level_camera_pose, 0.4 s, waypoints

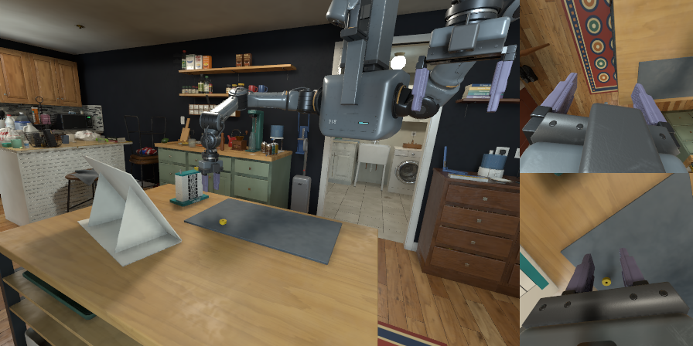R -201 310 996, 0 100 1, 75 0 66, 44. L 336 -38 432, 0 100 0, -73 0 69, 94. Base. Camera 432, 1 23 97, 100 -5 0
R450577499500600501575500566044 L584491358500600500427500569094 B500500500

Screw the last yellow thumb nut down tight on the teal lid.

R456584487499600501534500594044
